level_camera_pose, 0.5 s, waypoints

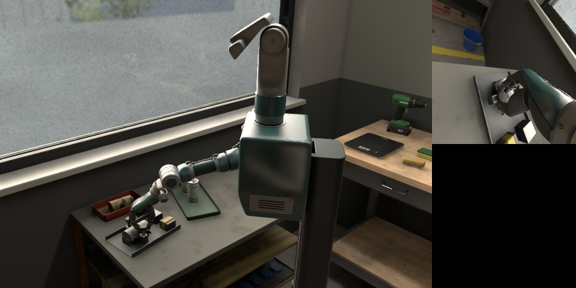R -259 904 1322, 1 100 1, -100 1 -8, 20, tips 15 29 124, 23 64 125, 6 64 126, -10 40 58, -21 40 52. Base. Camera 1800, 0 39 92, 100 -1 0
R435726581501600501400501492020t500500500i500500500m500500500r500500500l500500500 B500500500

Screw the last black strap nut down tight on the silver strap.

R435726580500600501443499582005t502512497i499494498m500492497r500501499l500502498
